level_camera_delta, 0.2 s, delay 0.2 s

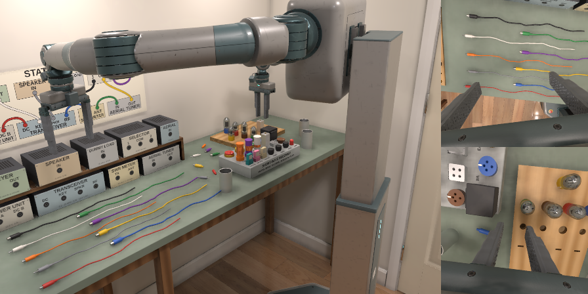R 184 607 1910, 1 100 -1, -69 1 72, 41. L -467 435 1156, 0 100 0, 51 0 86, 128. Base. Camera 1577, -1 37 93, 100 3 0

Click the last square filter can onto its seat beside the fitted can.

R503521613501500501500 L500500500500500500500
